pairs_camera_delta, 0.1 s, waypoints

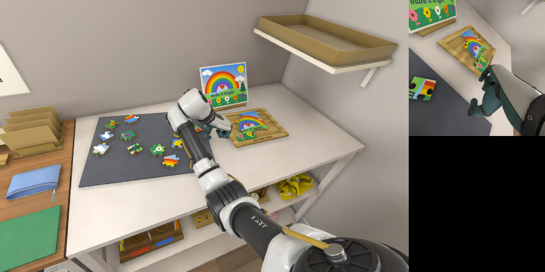R 48 7 780, -5 73 68, 91 -24 33, 30, tips 16 16 107, 16 78 107, 6 44 74, -10 41 65, -22 39 59. Base. Head -35 38. Camera 579, 5 -73 -68

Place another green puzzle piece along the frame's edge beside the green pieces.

position x=-74 y=+10 z=-16 rotation rx=+0.0 ry=+0.3 rz=+0.5 grip=-1 thumb thumb_x=+0 thumb_y=+1 thumb_z=+0 index index_x=+0 index_y=-1 index_z=+0 middle middle_x=+0 middle_y=+0 middle_z=+0 ring ring_x=+0 ring_y=+0 ring_z=-1 little little_x=+0 little_y=+0 little_z=+0 | base forward=+1 left=+0 turn_left=+0.0 | head pan=+1.0 tilt=+0.0
